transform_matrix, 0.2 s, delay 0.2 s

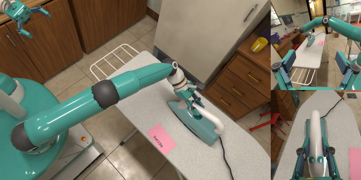R 629 -562 1006, 10 -81 -57, -99 -12 0, 29. L 338 75 1201, 24 -97 -7, -95 -22 -22, 96. Camera 188 -559 1740, 37 30 -88, 71 -70 6
right matrix: 0.069 -0.993 0.096 0.629 -0.569 -0.118 -0.814 -0.562 0.819 0.001 -0.573 1.006; gripper: 0.029
left matrix: -0.195 -0.952 0.237 0.338 -0.118 -0.217 -0.969 0.075 0.974 -0.217 -0.070 1.201; gripper: 0.096

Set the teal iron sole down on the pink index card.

right matrix: 0.068 -0.993 0.097 0.622 -0.566 -0.118 -0.816 -0.560 0.822 0.001 -0.570 1.065; gripper: 0.000
left matrix: -0.196 -0.952 0.237 0.338 -0.118 -0.217 -0.969 0.075 0.974 -0.218 -0.070 1.201
